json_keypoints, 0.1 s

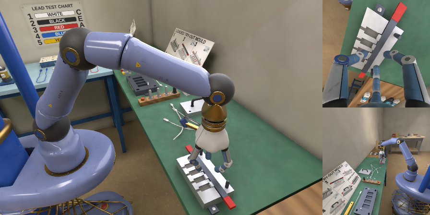R 552 -183 69, 2 2 -100, 97 24 3, 42, tips 0 -32 147, 24 14 146, -24 14 146. Base. Camera 387 -556 532, 7 83 -55, 99 -11 -4
{"arm": {"points": [549.6, -184.9, 189.3, 522.4, -190.0, 68.5, 582.4, -175.5, 70.2], "thumb": [0.0, -31.5, 147.3], "index": [23.9, 14.0, 146.3], "middle": [-23.5, 13.8, 146.1]}, "base": [0.0, 0.0, 0.000]}

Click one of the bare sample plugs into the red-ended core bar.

{"arm": {"points": [549.8, -185.0, 206.1, 523.3, -189.7, 85.3, 581.6, -175.7, 86.9], "thumb": [0.0, -28.0, 146.9], "index": [23.9, 14.1, 146.0], "middle": [-23.9, 13.9, 146.2]}, "base": [-0.1, 0.0, 0.000]}
